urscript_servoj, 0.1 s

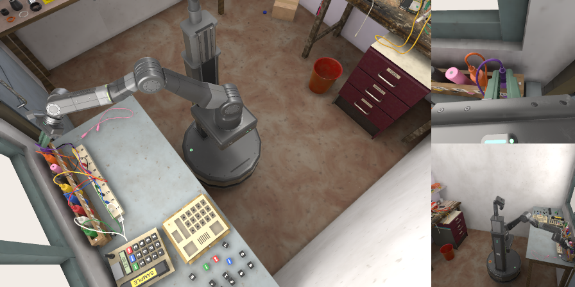R joints 110 53 35 33 49 -43, -194 -792 147, 15 -78 -61, -98 -18 -1, 10. Torso joints 281. Base. Camera 617 -469 1155, -34 23 -91, 60 80 -2
servoj([1.9253, 0.9275, 0.6100, 0.5736, 0.8538, -0.7428])
rq_move(231)
set_torso([0.281])
set_base([0.000, 0.000, 0.0000])

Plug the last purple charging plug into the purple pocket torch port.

servoj([1.9257, 0.9266, 0.6111, 0.5755, 0.8515, -0.7442])
rq_move(206)
